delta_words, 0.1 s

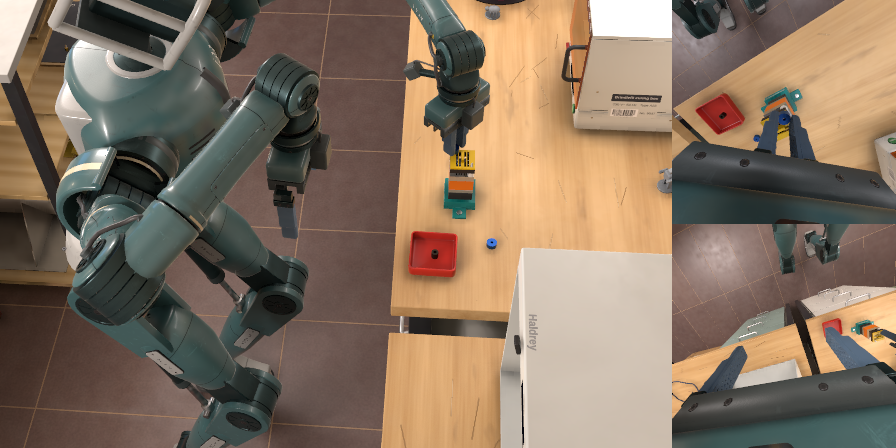R -95 1076 874, 0 100 0, 20 0 98, 110. L 147 1321 1178, 1 100 0, 72 0 69, 16. Base. Camera 1448, -3 79 61, 100 4 0

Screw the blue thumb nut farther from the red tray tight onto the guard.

R right 0 L near 1 ccw 3 open 15 B500500500
